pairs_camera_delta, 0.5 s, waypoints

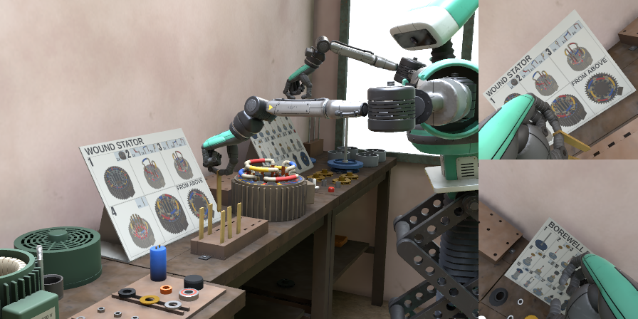R 222 -218 2183, 10 99 13, -88 3 47, 12, tips 18 28 107, 17 67 107, 7 43 74, -10 40 65, -22 39 59. L -57 43 1506, -12 97 22, 87 21 -44, 0, tips 17 -37 106, 20 -52 108, 7 -45 65, -10 -42 58, -22 -41 52. Base. Camera 1250, 1 -98 -18

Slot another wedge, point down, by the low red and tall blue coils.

R: position x=+0 y=+0 z=+0 grip=+1 thumb thumb_x=+0 thumb_y=+0 thumb_z=+0 index index_x=+0 index_y=+0 index_z=+0 middle middle_x=+0 middle_y=+0 middle_z=+0 ring ring_x=+0 ring_y=+0 ring_z=+0 little little_x=+0 little_y=+0 little_z=+0 | L: position x=+47 y=-96 z=+54 rotation rx=+0.3 ry=-4.8 rz=-1.2 thumb thumb_x=+1 thumb_y=-3 thumb_z=-2 index index_x=+0 index_y=+3 index_z=-2 middle middle_x=+0 middle_y=+0 middle_z=+0 ring ring_x=+0 ring_y=+0 ring_z=+0 little little_x=+0 little_y=+0 little_z=+0
